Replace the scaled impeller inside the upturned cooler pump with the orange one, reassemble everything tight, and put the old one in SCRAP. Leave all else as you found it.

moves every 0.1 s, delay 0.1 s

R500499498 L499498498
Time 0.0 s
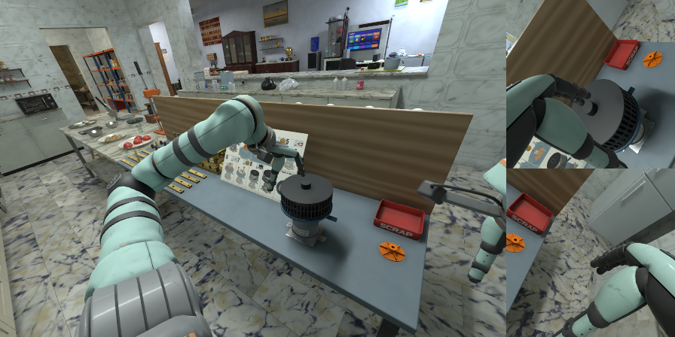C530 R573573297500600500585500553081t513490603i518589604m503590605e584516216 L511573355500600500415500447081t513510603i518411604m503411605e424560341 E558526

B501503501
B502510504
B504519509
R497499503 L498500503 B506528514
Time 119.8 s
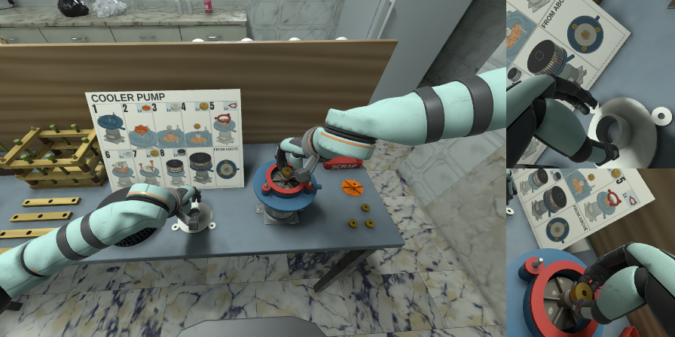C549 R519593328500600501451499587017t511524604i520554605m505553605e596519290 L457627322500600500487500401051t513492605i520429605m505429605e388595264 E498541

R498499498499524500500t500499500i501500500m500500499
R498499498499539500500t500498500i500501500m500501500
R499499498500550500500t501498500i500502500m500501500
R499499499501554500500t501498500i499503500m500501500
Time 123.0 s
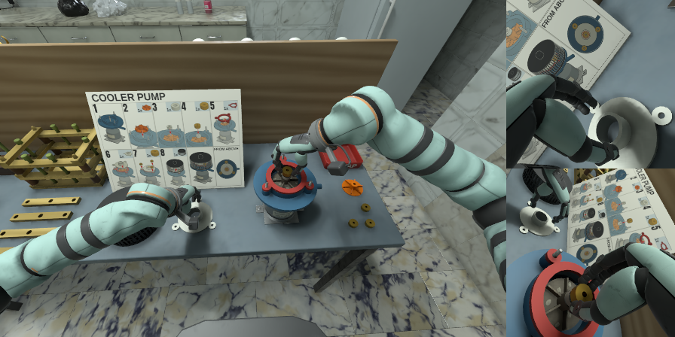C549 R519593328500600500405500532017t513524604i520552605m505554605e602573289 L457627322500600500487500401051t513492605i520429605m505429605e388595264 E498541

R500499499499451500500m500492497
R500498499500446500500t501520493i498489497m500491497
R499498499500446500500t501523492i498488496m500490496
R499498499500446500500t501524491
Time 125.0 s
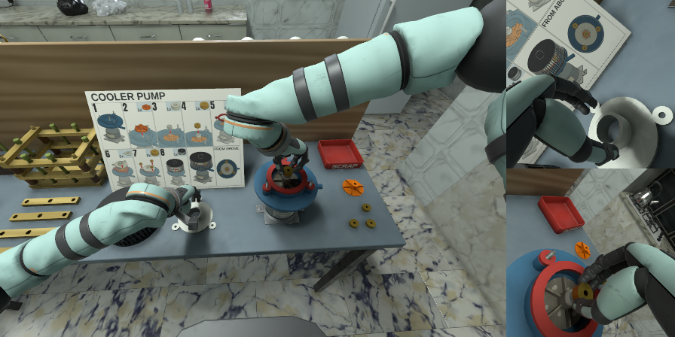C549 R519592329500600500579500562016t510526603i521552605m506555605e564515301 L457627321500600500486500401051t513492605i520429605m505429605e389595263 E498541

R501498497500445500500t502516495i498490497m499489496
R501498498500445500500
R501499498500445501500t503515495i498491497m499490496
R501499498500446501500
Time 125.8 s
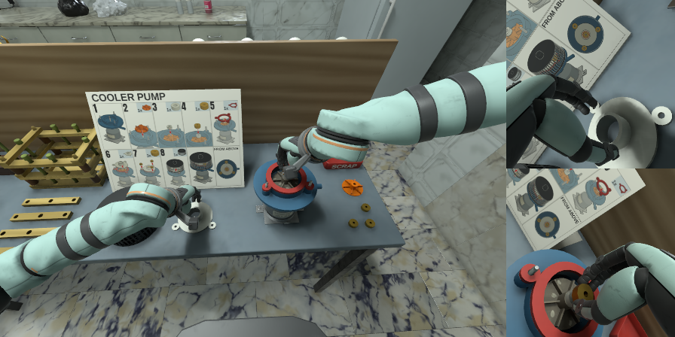C549 R519593328501600500454500589017t511524604i520552605m506555605e596518291 L457627322500600500486500401051t513492605i520429605m505429605e388595264 E498541

R500497499
R500497499t503515495m499492497
Rt503513496i499493498m500493497
Rt503514496
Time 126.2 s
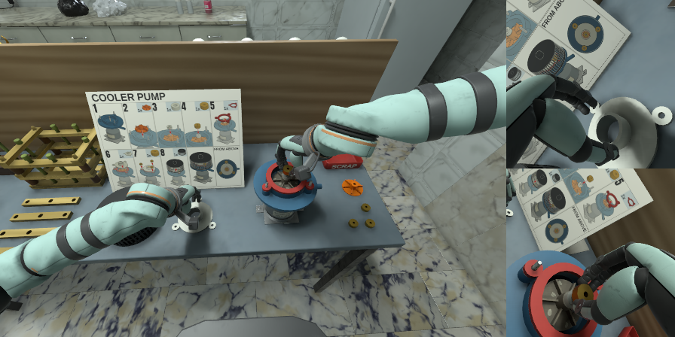C549 R519592328500600501450500587016t512524604i520552605m505554605e597518290 L457627322500600500487500401051t513492605i520429605m505429605e388595264 E498541

Rt503515495m500493497
hold
hold
R501499499i498492497
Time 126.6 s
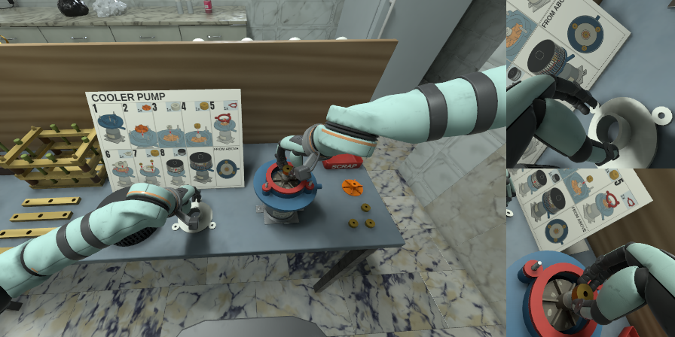C549 R519592328500600501450499587016t512524604i520552605m506554605e597518290 L457627322500600500487500401051t513492605i520429605m505429605e388595264 E498541

hold
R501499498
hold
hold
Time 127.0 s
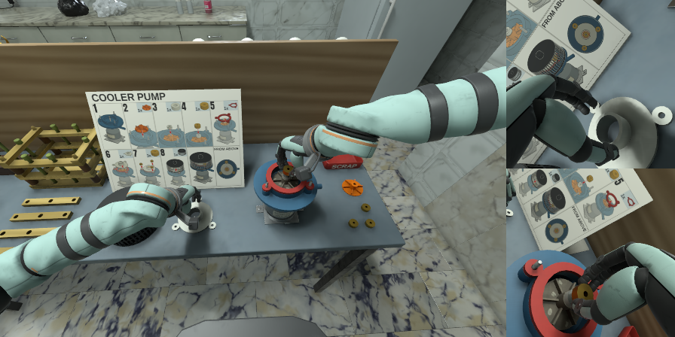C549 R519592328500600501450499587017t513524604i520552605m506554605e597519290 L457627322500600500487500401051t513492605i520429605m505429605e388595264 E498541

R500495499
R501490499500501500500t501514496
R503484499500509500500t501513497i499493498
R506481499500520500500t501512497m500494498
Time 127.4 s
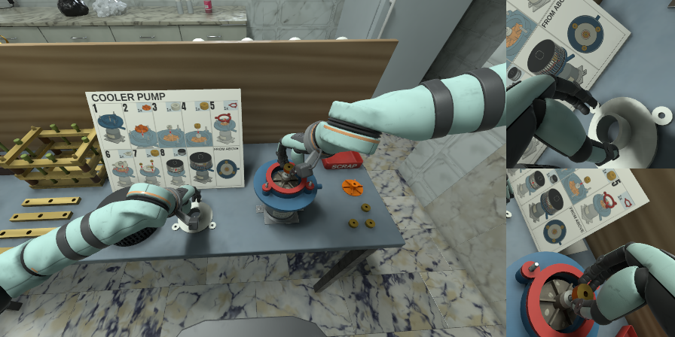C549 R520588328500600500455500589017t512524604i520552605m505554605e597516289 L457627322500600500487500401051t513492605i520429605m505429605e388595264 E498541

R519482498500532500500
R534486498500542500500t502514496
R543495499500548500500t503516495i499492498m499492497
R546505499500550499500t503517494i499491497
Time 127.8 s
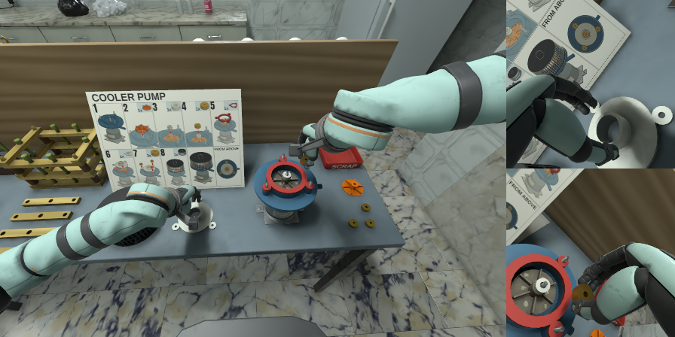C549 R535584328499600500523500597017t512524604i520552605m505554605e597512286 L457627322500600500487500401051t513492605i520429605m505429605e388595264 E498541

R544514499499550499500
R541521499500550499500e489505511
R536528499500550499500
R532533499500550499500
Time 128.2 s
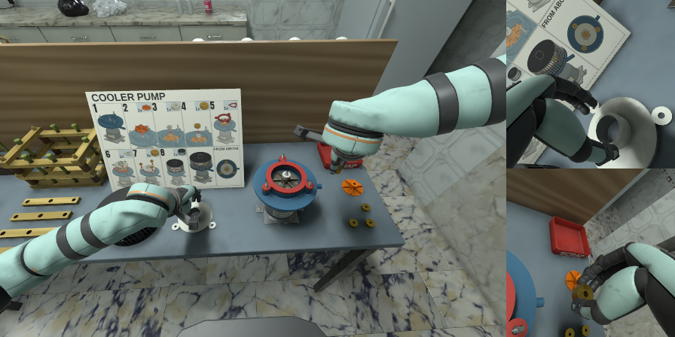C549 R552595328499600500584501554016t512524604i521552605m505554605e594514290 L457627322500600500487500401051t513492605i520429605m505429605e388595264 E498541

R527538498500550499500
R524540499500550499500
R522541499500550500500
R522541498500549500500
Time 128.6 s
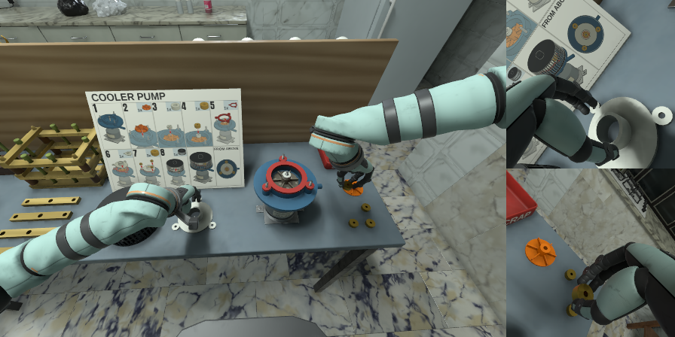C549 R562611328500600500599500490016t512524604i521552605m505554605e591529297 L457627322500600500487500401051t513492605i520429605m505429605e388595264 E498541

R522540498500549500500
R520538498500547500500
R514533499501539500500
R507526499501529500500
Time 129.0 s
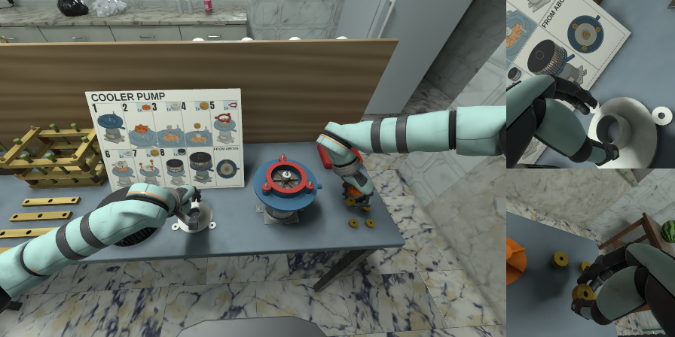C549 R570628328500600500569500428016t512525604i521552605m505554605e594546299 L457627321500600500487500401051t513492605i520429605m505429605e388595264 E498541

R502518499500515500500
R500511499t502512497i498494498m500494498
R500505499501500500500t501504499i499498499m500498499
Rt500499500i500501500m500501500
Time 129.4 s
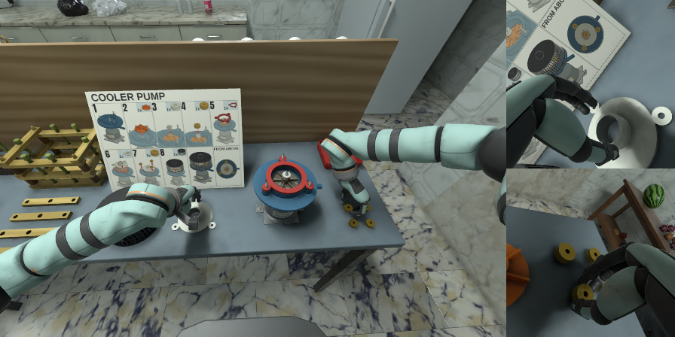C549 R570635328500600500559500419017t512524604i520552605m505555605e594551299 L457627321500600500487500401051t513492605i520429605m505429605e388595264 E498541

Rt500499500
Rt500499500i500502500m500502500
Rt500498500i500502500m500502500
Rt500495500i500507500m500506500
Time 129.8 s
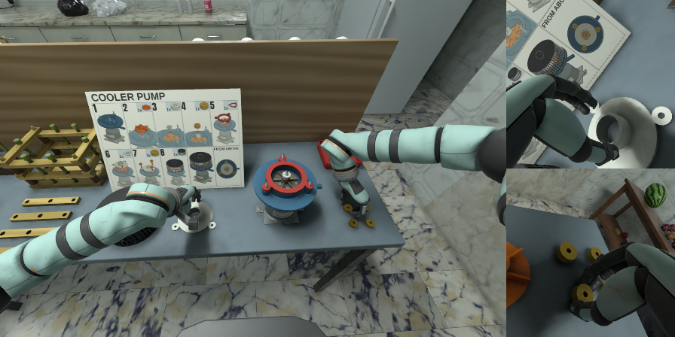C549 R570635328500600500559500419021t512522604i521554605m505557605e594551299 L457627321500600500487500401051t513492605i520429605m505429605e388595264 E498541

Rt500494500i500508500
hold
Rm500502500
R500495499500501500500
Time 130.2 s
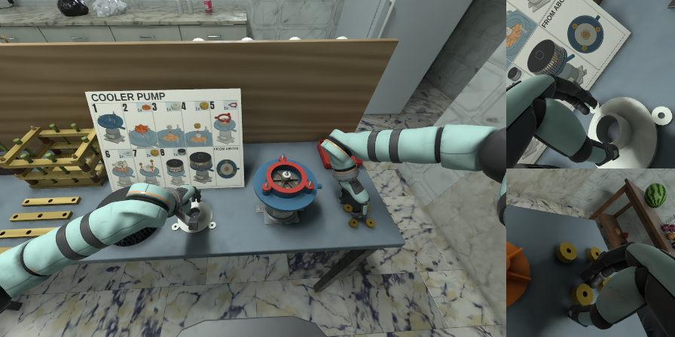C549 R570635328500600500559500419033t512516604i521562605m505562605e594551299 L457627321500600500487500401051t513492605i520429605m505429605e388595264 E498541

R500485499500503500500
R496473499500511500500t501502500i499499500m500499500
R487459499500525500500t501508499i499496499m500496499
R478450499500536500500t501500500i499500500m501500500
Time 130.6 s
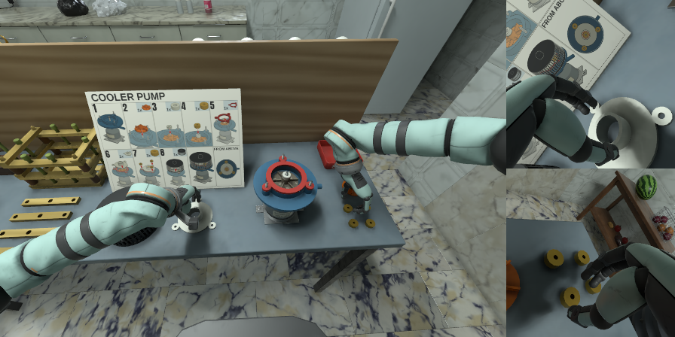C549 R568623328500600501541501409031t513518604i520561605m505561605e595546298 L457627321500600500486500401051t513492605i520429605m505429605e388595264 E498541

R473446499500542500500t501506499i500497499m500497499
R470445499499545500500t500498501i500501501m500500501
R468445499499545501500
R464449499500545501500
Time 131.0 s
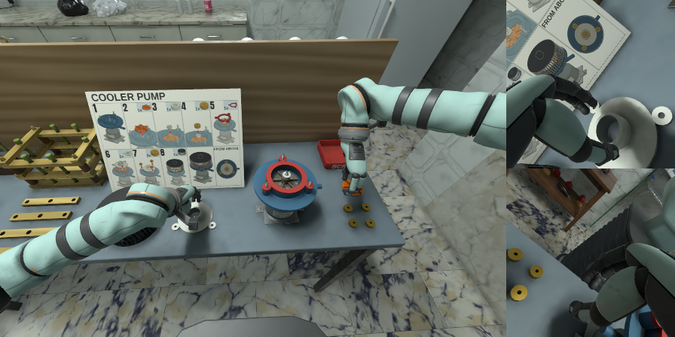C549 R555600328501600501477501403029t513519604i520561605m505560605e600542295 L457627321500600500486500401051t513492605i520429605m505429605e388595264 E498541

R456458499500545501500
R448469499499545501500
R442483499499546501500e498519503
R443497499500545501500e496523504
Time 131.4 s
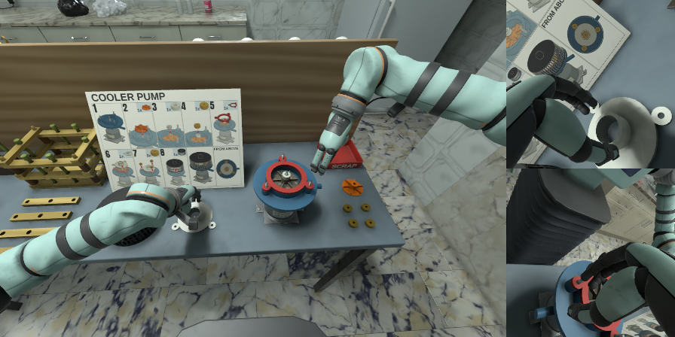C549 R533587328502600500420502440030t513518605i520561606m505560606e601546294 L457627322500600500487500401051t513492605i520429605m505429605e388595264 E498541

R455511500500541502500
R470519499500534502500
R486520498500520502500
R496517498501509502500t500505500i500494500m500495500
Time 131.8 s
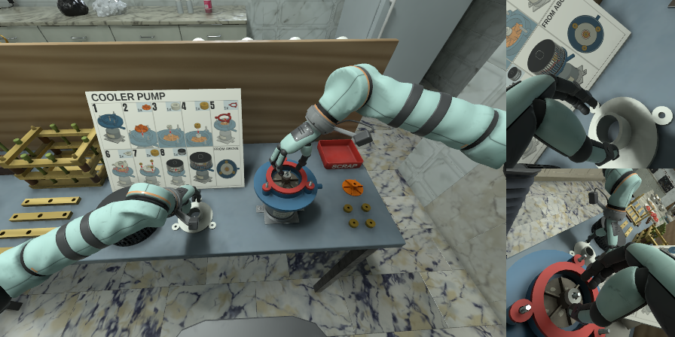C549 R519595328500600500401500485030t513518605i520561606m505560606e601554294 L457627321500600500487500401051t513492605i520429605m505429605e388595264 E498541

R500516499i500493500m500494500
R500512500t500505500i500493500m500494500
R500505499t500505500i500494499m500495499
Rt500504500
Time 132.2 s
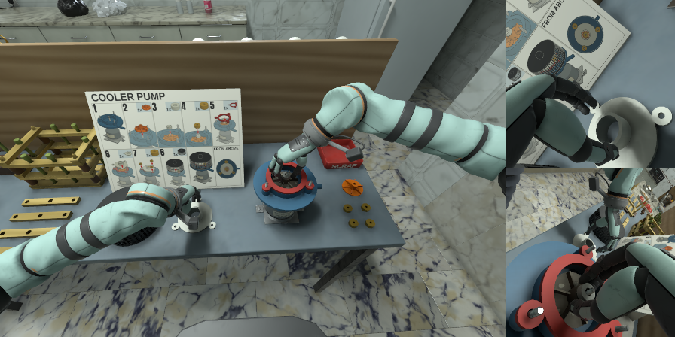C549 R519599328500600500401500486018t513523605i520554606m505554606e602557293 L457627321500600500487500401051t513492605i520429605m505429605e388595264 E498541

Rt500501499
Rt501508497i499495498m500495498
R500499499t501516495i499492498m500492497
Rt502519494i499491497m500491496
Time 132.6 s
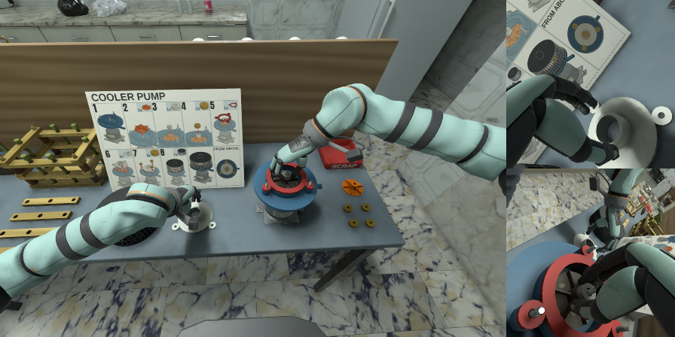C549 R519599328500600500401500486015t513524604i520552605m505552605e602557293 L457627322500600500487500401051t513492605i520429605m505429605e388595264 E498541

hold
Rt501516495m499492497
R500496499t501512497i499495499m499494498
R500489499
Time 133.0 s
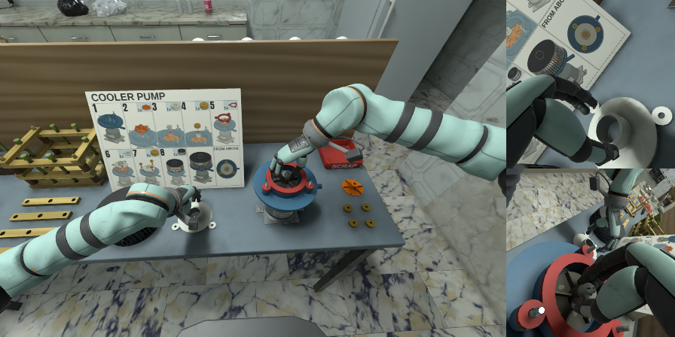C549 R519599328500600500401500486014t513525604i520551605m505552605e602557293 L457627321500600500487500401051t513492605i520429605m505429605e388595264 E498541

R500482499
R500479499i499494498m500493497
R500479499
R500480499
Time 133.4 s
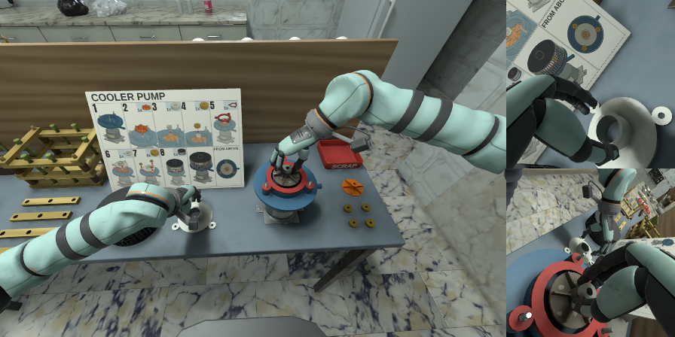C549 R519591328500600501401500486014t513525604i520551605m505553605e602553294 L457627322500600500487500401051t513492605i520429605m505429605e388595264 E498541

R500485499
R500492499
hold
hold
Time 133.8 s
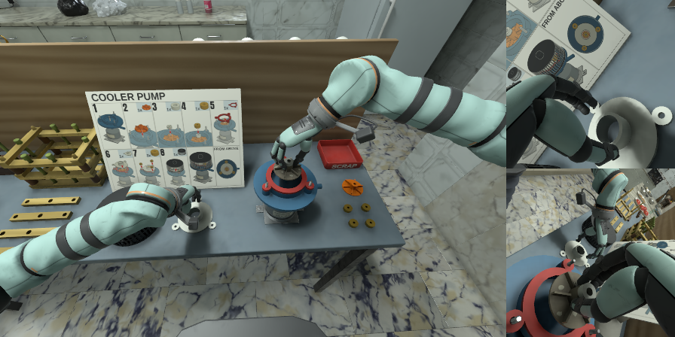C549 R519587328500600500401500486014t513525604i520551605m506552605e602551294 L457627321500600500487500401051t513492605i520429605m505429605e388595264 E498541

R503488500
R509478503
R526481511
R544488520
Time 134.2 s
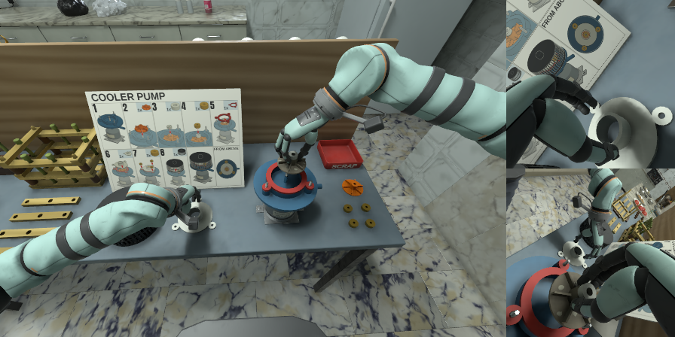C549 R525581331500600500401500486014t513525604i520551605m506552605e604547292 L457627321500600500486500401051t513492605i520429605m505429605e388595264 E498541

R554500524t502513496
R555512525t502515495i498493498m499492497
R548528522t503517494i498492497
R538542518t503518493m499491496
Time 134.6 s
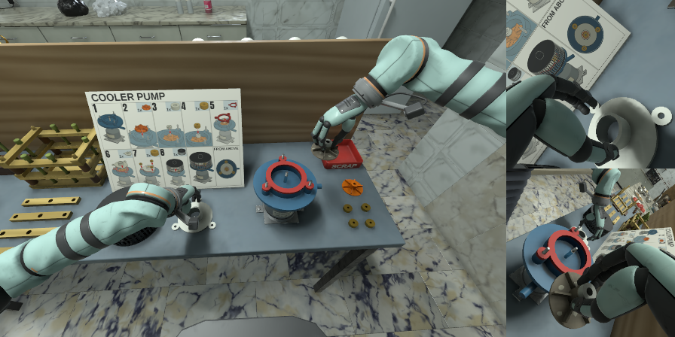C549 R550589343499600500401499486014t513526604i520551605m505552605e609548287 L457627322500600500487500401051t513492605i520429605m505429605e388595264 E498541

R526553512
R516560507t502517494i499491497
R510562504
R507559503
